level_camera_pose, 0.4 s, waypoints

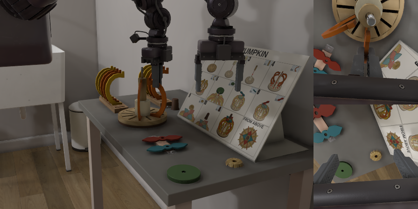R 162 204 885, -1 100 0, 100 1 7, 95. L 2 246 1109, 0 100 0, 58 0 82, 5. Base. Camera 1146, 0 28 96, 100 0 0
R541551471499600500600501507095 L500561527500600500558500582005 B500500500

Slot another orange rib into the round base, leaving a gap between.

L500563527500600500558500582000
